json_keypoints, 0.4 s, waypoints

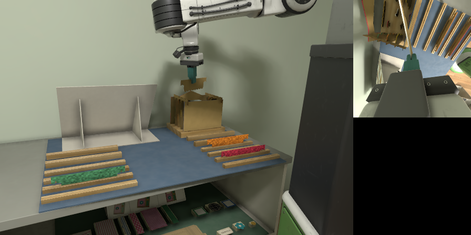R 654 276 292, 13 -9 -99, -57 -82 0, 1. Base. Camera -505 316 427, 96 2 -26, 3 -100 3
{"arm": {"points": [638.3, 286.8, 410.1, 660.3, 284.4, 291.7, 648.3, 267.0, 291.7]}, "base": [0.0, 0.0, 0.000]}

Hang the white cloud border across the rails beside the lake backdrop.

{"arm": {"points": [724.2, 251.9, 406.1, 742.5, 239.3, 287.8, 725.1, 229.5, 287.8]}}
